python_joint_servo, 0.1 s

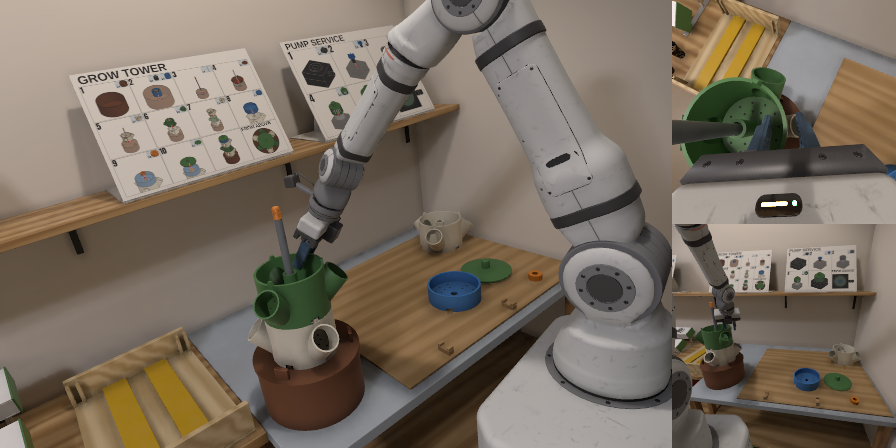R joints -6 20 118 39 14 128, 613 93 295, 49 21 -85, 38 -92 -1, 33. Torso joints 539. Camera -108 612 698, 71 -61 -36, -69 -71 -16
arm.servo_j([-0.104, 0.343, 2.062, 0.677, 0.250, 2.239])
arm.gripper.move(0.033)
torso.move(0.539)

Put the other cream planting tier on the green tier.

pass
